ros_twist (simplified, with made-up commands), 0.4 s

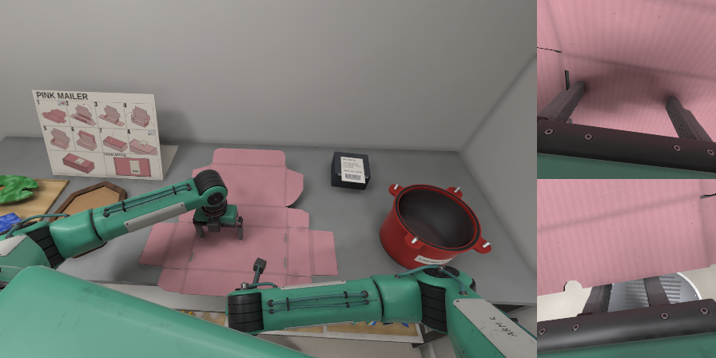R 311 115 780, 33 7 -94, 20 -98 0, 40. L 460 268 815, -7 -2 -100, 21 -98 0, 110. Base. Head 16 49. Camera 126 22 1521, 63 18 -76, 27 -96 0

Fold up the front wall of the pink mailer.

right_twist: {linear: {x: 0.019, y: 0.005, z: 0.096}, angular: {x: 0.00, y: 0.00, z: 0.00}}
right_gripper: {position: 0.040}
left_twist: {linear: {x: 0.000, y: 0.000, z: 0.000}, angular: {x: 0.00, y: 0.00, z: 0.00}}
left_gripper: {position: 0.110}
cmd_vel: {linear: {x: 0.000, y: 0.000}, angular: {z: 0.000}}
head: {pan: 0.00, tilt: 0.00}
